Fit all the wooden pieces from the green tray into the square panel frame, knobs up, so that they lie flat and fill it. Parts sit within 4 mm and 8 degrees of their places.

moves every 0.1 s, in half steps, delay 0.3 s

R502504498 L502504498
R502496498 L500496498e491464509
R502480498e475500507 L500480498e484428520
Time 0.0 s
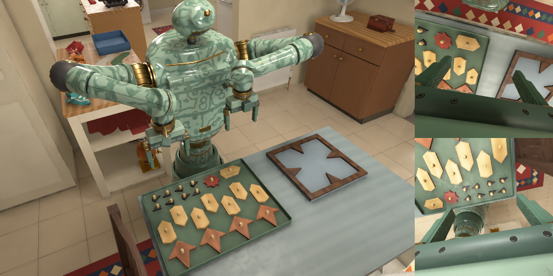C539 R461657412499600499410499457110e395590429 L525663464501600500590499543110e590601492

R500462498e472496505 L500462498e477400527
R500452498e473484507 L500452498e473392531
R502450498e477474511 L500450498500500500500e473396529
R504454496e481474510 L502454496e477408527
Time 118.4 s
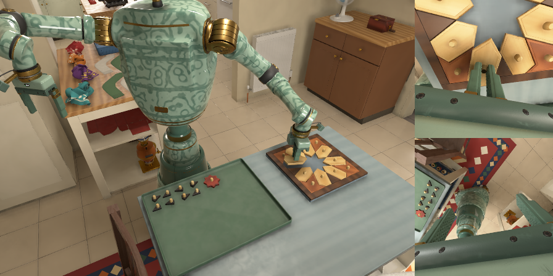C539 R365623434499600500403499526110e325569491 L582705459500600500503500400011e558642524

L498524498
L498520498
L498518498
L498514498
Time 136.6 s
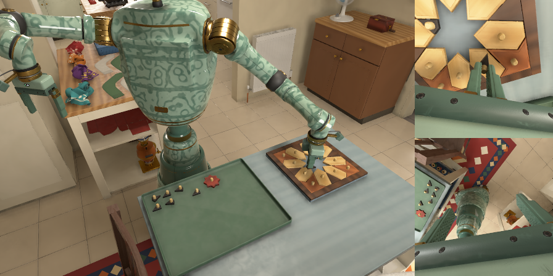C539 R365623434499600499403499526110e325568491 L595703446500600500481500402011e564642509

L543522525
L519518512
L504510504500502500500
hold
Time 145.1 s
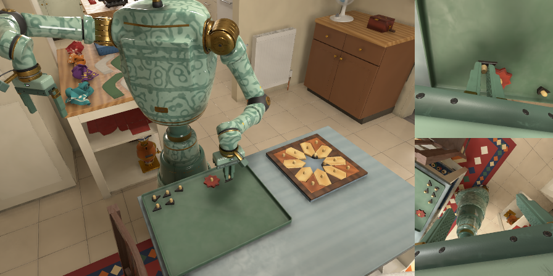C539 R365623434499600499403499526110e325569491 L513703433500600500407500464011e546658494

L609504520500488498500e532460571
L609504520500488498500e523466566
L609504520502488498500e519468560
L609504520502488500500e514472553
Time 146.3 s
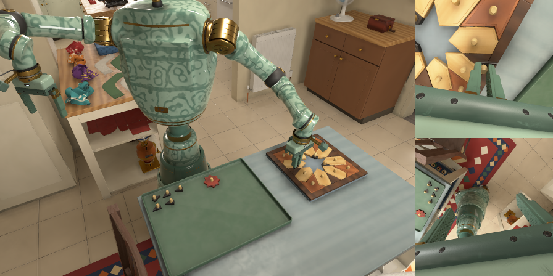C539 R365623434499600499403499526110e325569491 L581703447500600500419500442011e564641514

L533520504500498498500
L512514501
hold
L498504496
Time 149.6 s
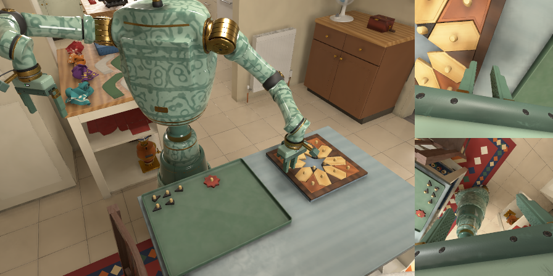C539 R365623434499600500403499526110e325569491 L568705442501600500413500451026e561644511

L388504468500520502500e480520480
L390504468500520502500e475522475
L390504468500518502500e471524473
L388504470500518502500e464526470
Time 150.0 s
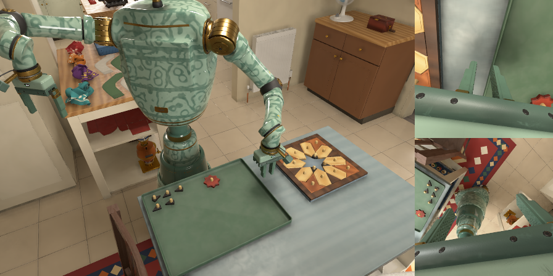C539 R365623434499600500403499526110e325569491 L546705436501600500407501463026e558649504

L390502470502518502500e458526468
L390502470502518502500e454524467
L390504470500518502500e450524467
L390504470500518500500e444522468
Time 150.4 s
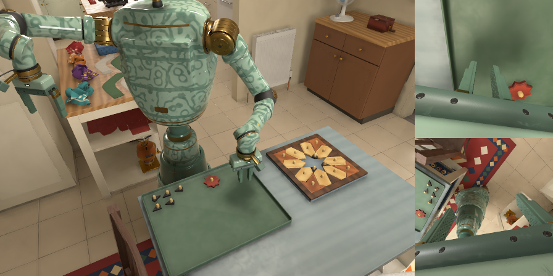C539 R365623434499600499403499526110e325569491 L523705430501600500403501476026e550655493

L392504470500518500500e440520468
L392502468500518502500e436516469
L392504470500518502500e434512471
L390504470498518500500e432506471
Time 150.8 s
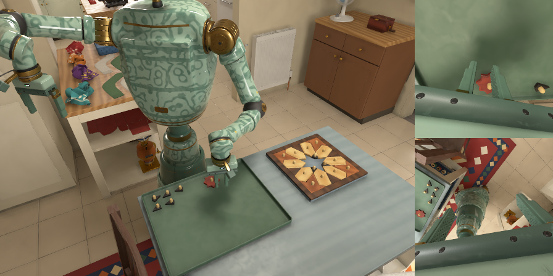C539 R365623434499600500403499526110e325569491 L500705424501600501401501489026e537661482

L390504470498520500500e432502471
L390504470500520502500
L390504468500518502500
L394506469498518500500
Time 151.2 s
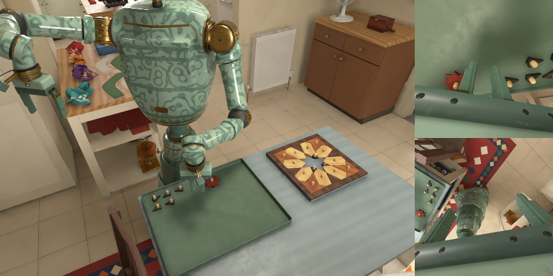C539 R365623434499600499403499526110e325569491 L478705419501600501400501502026e521663471

L398508471498518500500
L415516475500518502500
L440528480500514502500
L466530488498510502500
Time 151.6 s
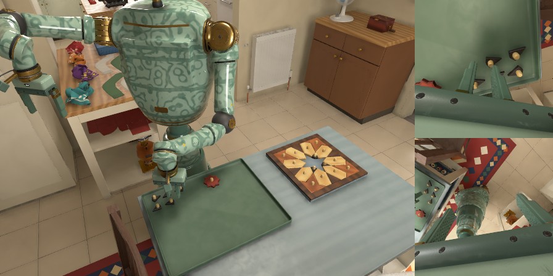C539 R365623434499600499403499526110e325569491 L456705413501600500401501516026e504660461

L485520494
hold
hold
hold
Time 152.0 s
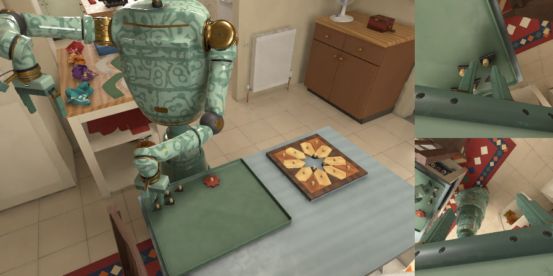C539 R364623434499600499403499526110e325569491 L443708409502600500403502525026e495655455

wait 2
L498508496502500500500
L496508496
hold
L498506496
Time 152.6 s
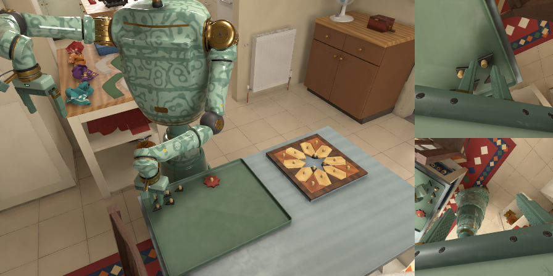C539 R364623434499600499403499526110e325569491 L443709409501600499404501526026e495655455

hold
L498508496
L498520496
L498532496
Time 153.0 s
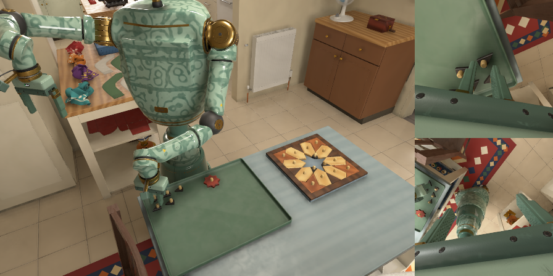C539 R364623434499600499403499526110e325569491 L442709409501600500404501526026e495655454

L500532496
L498524496
L498516496
hold
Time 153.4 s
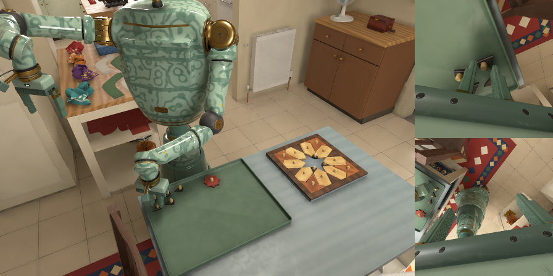C539 R364623434499600499403499526110e325569491 L442713410501600500404501526026e495655454

hold
L498506496500502500474
hold
L498506496500500500500
hold
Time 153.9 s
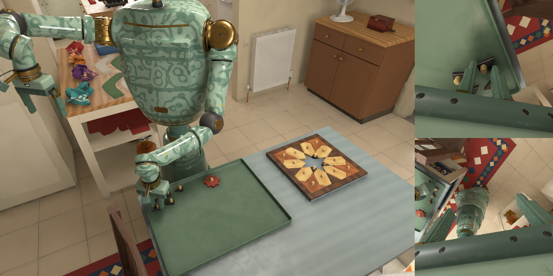C539 R364623434499600499403499526110e325569491 L442714410501600500404501526026e495655454

L500502496
L500484496
L504464498
L526452503500498500500e528524533
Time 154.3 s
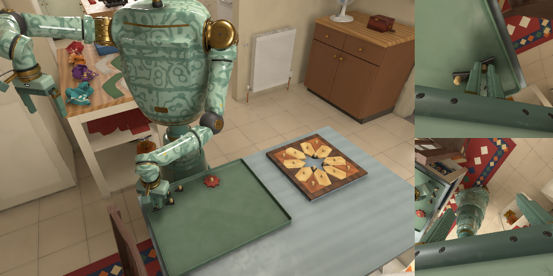C539 R364623434499600499403499526110e325569491 L442714410501600500404501527011e495655454

L557454510502492500500
L588472516502484498500
L607492522502478498500
L615506526502476498500
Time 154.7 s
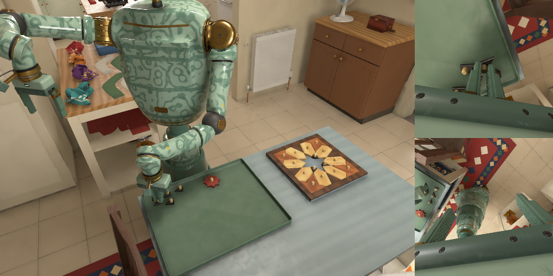C539 R364623434499600500403499526110e325569491 L446706411500600499403500526011e497657456

L615508526502476498500
L615508526502474498500e588514573
L616506528502474500500e587506575
L618506527502474500500e591498575
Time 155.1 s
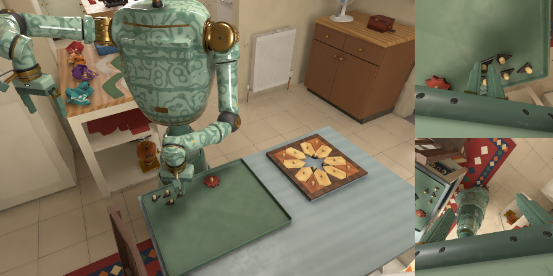C539 R365623434499600500403499526110e325569491 L468702416500600499401500511011e512662465

L618506527502474498500e592488572
L617508525502474498500e591482575
L615506526502474500500e585476575
L615506526502474500500e581470578
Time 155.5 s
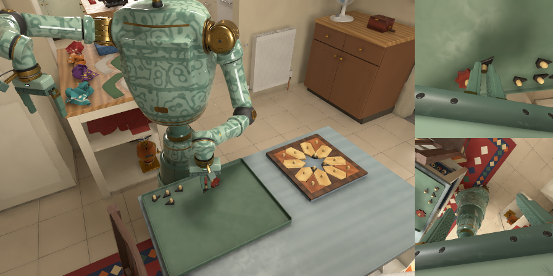C539 R364623434499600499403499526110e325569491 L492702422500600499400500493011e528663477

L615504526500476498500e573466580
L615504526500476498500e563464582
L616504528500474498500e555462580
L616504528502474498500e545462578
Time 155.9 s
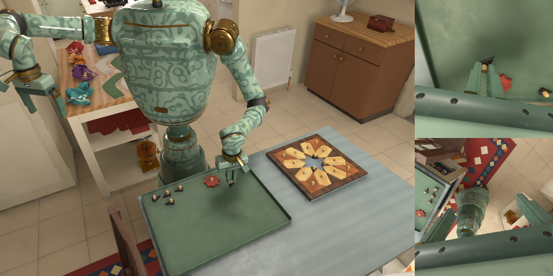C539 R365623434499600499403499526110e325569491 L515703428500600500403500474011e544659488

L615504526502476498500e534466575
L613504526500476500500e526468572
L614506528500474500500e519472566
L614504528502474498500e514474559
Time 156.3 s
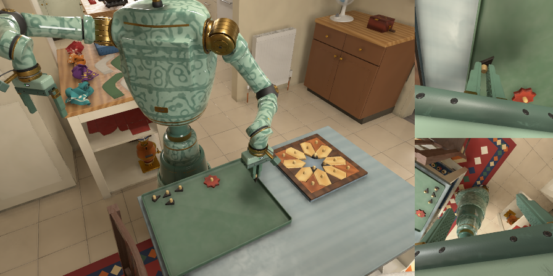C539 R365623434499600499403499526110e325569491 L539703434500600500410500457011e554652500

L614504528502474498500e511476549
L614504528500476498500e511478543
L614504528500476498500e508482535
L613504526500476498500e509484525
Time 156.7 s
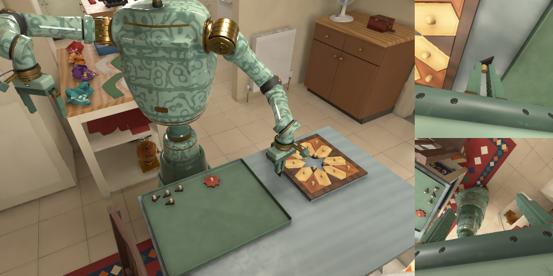C539 R365623434499600499403499526110e325569491 L563703440500600500419500441011e559647508

L613504526502474498500e512484517
L608506526502474498500e511486509
L597510524500476500500
L574516518500484500500
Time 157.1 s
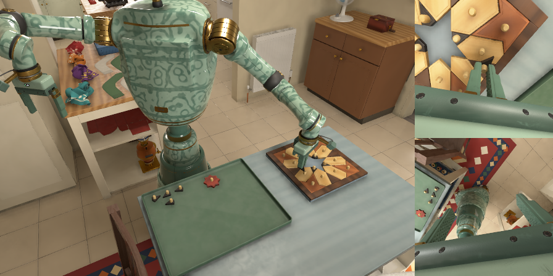C539 R365623434499600499403499526110e325569491 L587703446500600500431500428011e562644511

L549524511500492498500
L525518503
hold
hold
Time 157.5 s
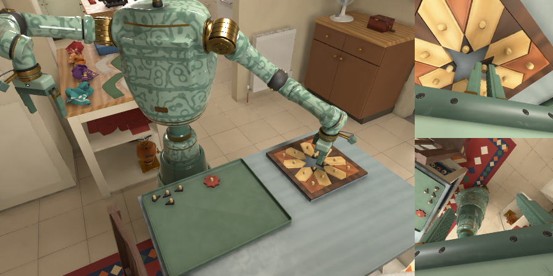C539 R365623434499600499403499526110e325569491 L606704451499600500442499419011e565641508

hold
L498516498502500502500
L498526498
L498528498
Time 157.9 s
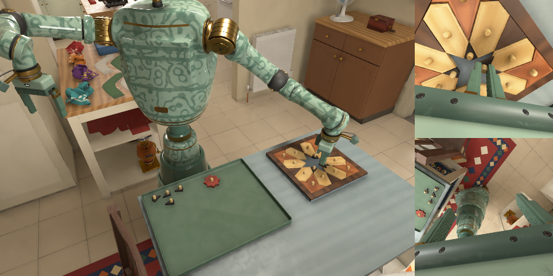C539 R365623434499600499403499526110e325569491 L608706451500600499442500419011e565641507

L498524498
L498520496
L500518496
L501514494
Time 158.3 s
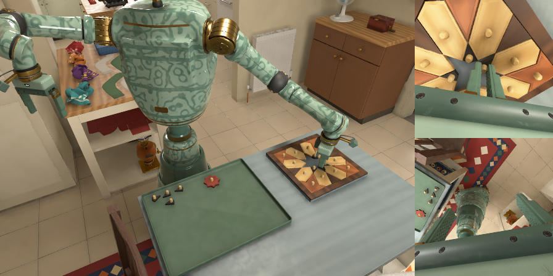C539 R365623434499600500403499526110e325569491 L607710451500600500442500418011e565642506

L501510494
L501506494
hold
hold
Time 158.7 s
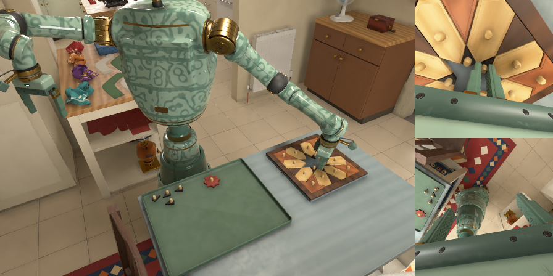C539 R365623434499600499403499526110e325569491 L608712451500600500442500418011e564643505

hold
L500506496500500500510
L500506496500500500508
hold
hold
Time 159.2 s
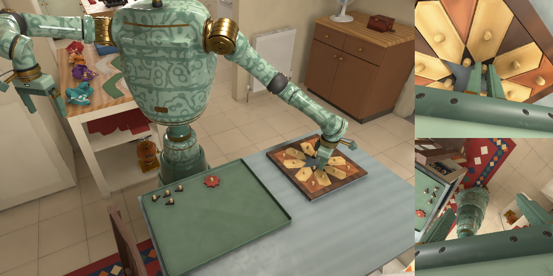C539 R364623434499600499403499526110e325569491 L608712451500600500442500418014e564643504

L498492496
L496472496
L478464486
L451470473e491502529
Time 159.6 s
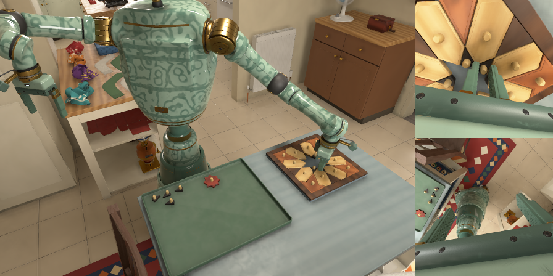C539 R365623434499600499403499526110e325569491 L608713451500600500442500418019e564643504

L421484462500502502507e483512526
L407494456e480516520
L398502453500504500500
L394504453500504500500
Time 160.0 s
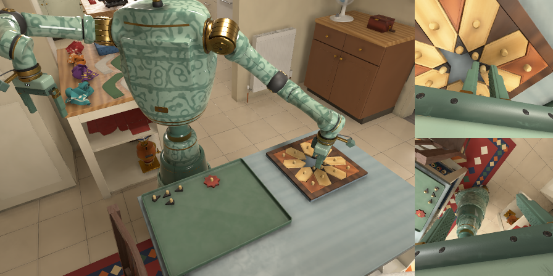C539 R365623434499600499403499526110e325569491 L601706447500600500442500419019e564642506

L393504457500504502500
L391504458e480518504
L389504462500504502500e478520500
L389504464e478520498
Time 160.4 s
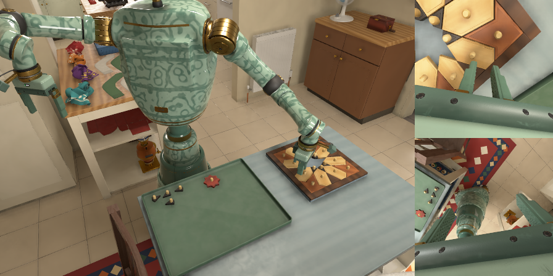C539 R365623434499600500403499526110e325569491 L580705439501600500440501420026e561646506

L390504466500504502500e477518496
L390506468e475518493
L388504472500504502500e473520491
L389504474500504502500e471520489
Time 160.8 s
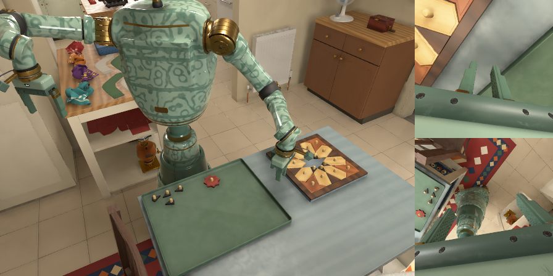C539 R365623434499600500403499526110e325569491 L558705432501600500438501422026e557650502

L389504476500504502500e466522488
L389504478e460522488
L387502482500504502500e457522489
L388502484500504500500e453522489
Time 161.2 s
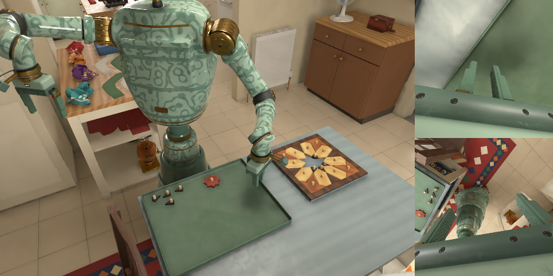C539 R365623434499600500403499526110e325569491 L535705427501600500436501423026e550655495

L388504486e449522490
L388504490500502500500e445522492
L388504492500504502500e441518494
L387504494500504502500e437516495
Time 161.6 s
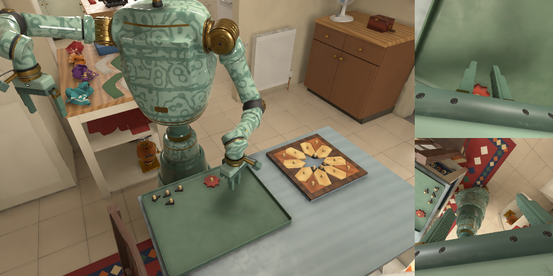C539 R365623434499600499403499526110e325569491 L515705424501600500434501425026e539661488

L387504496500504502500e435514497
L387504498500504500500
L388502502
L388502504500504500500
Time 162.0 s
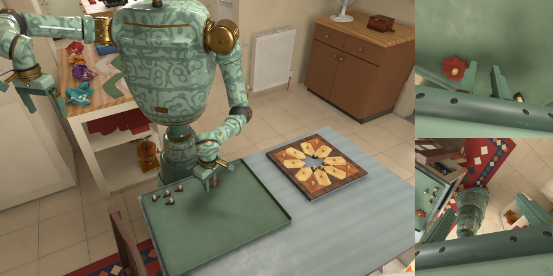C539 R365623434499600499403499526110e325569491 L489705423501600501432501427026e525665482

L392504506
L396508507500504502500
L414516505
L440528505500504500500
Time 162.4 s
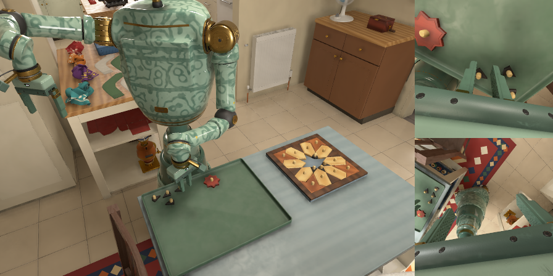C539 R364623434499600499403499526110e325569491 L466705424501600501430501428026e509666477

L466528502
L486518500
hold
hold
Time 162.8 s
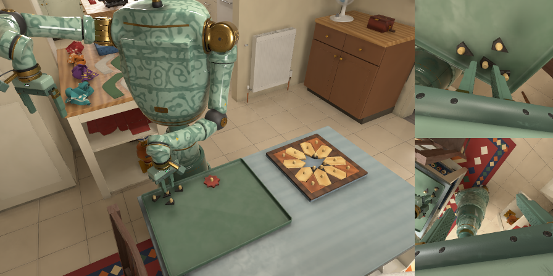C539 R364623434499600499403499526110e325569491 L451708425502600501429502430026e499664473

hold
L498520496
L498534498
L500534498
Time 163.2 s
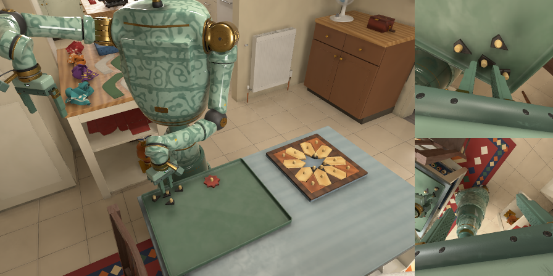C539 R365623434499600499403499526110e325569491 L450709425501600501429501430026e499664473

L500524498
L498514496
hold
L500506496
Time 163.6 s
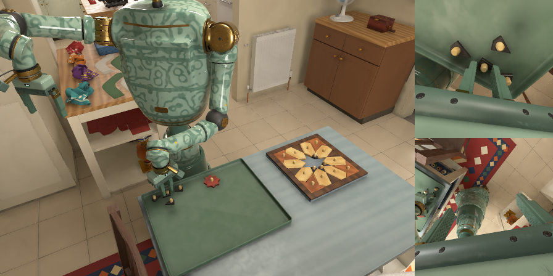C539 R364623434499600499403499526110e325569491 L450714426501600501429502430026e500664472

L500506498498500500474
hold
hold
hold
L498502496
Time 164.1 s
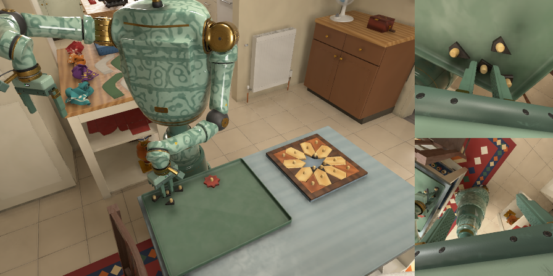C539 R364623434499600499403499526110e325569491 L450715425501600500429501430014e501664472

L500484496
L504464498
L522452502
L547452507502502500500
L578470514502504500500
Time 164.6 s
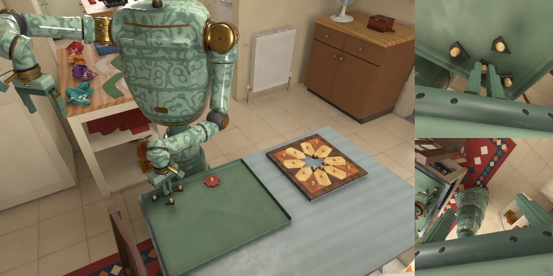C539 R364623434499600500403499526110e325569491 L450713426501600500429501430011e501664472

L600490517502506498500
L611502520502508498500
L613504520502508498500e586502565
L611506520502508498500e592494564
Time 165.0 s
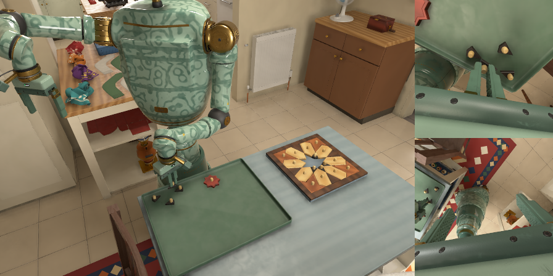C539 R364623434499600500403499526110e325569491 L459703428500600500428500431011e504666478

L611506520500508498500e599486562
L611506520500508500500e605478561
L611506520502508500500e603470561
L609506520502508500500e598462564
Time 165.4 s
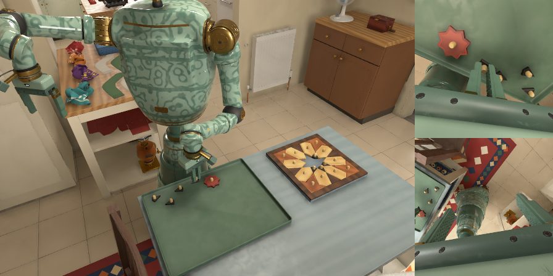C539 R365623434499600499403499526110e325569491 L481702432500600500424500435011e520666487

L609504520500508498500e592456568
L611502520500508498500e584450571
L611502520500508498500e574446572
L609504520500508500500e562446574
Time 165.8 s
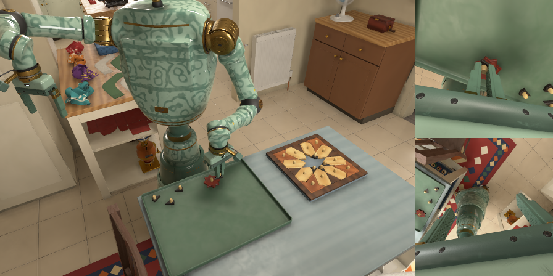C539 R365623434499600500403499526110e325569491 L504703437500600500420500440011e539661495

L609504520500508500500e550446575
L609504520502506498500e540448572
L609504520502506498500e530452569
L609504520500508498500e521458566
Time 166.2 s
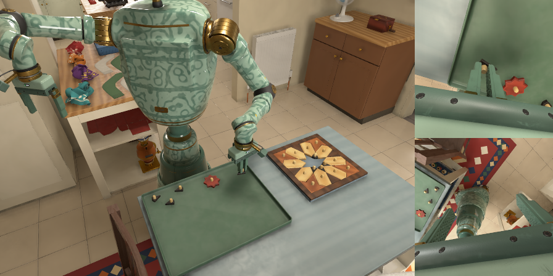C539 R365623434499600499403499526110e325569491 L527703442500600500417500444011e554652506

L609504520500508500500e515462561
L611504520500508498500e510466553
L609504522500508498500e505470548
L609504522500508498500e504474540
